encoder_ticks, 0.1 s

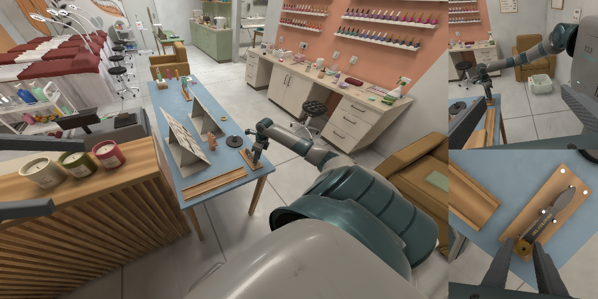R joints 8 56 -10 93 57 -91 168, 477 -574 61, 0 0 -100, 34 -94 -1, 33. L joints 55 35 -18 125 -54 82 -15, 399 76 576, -31 -88 -35, -95 29 10, 128. Torso joints 853. Base. Camera 119 -50 779, 55 -42 -72, -60 -80 0
2141,2689,1933,3102,2696,1012,3960,33,2678,2445,1839,3467,1428,2986,1881,128,853,0,0,2048

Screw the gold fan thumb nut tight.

2154,2717,1887,3101,2723,1040,3739,33,2677,2445,1839,3467,1428,2986,1880,128,854,0,0,2048
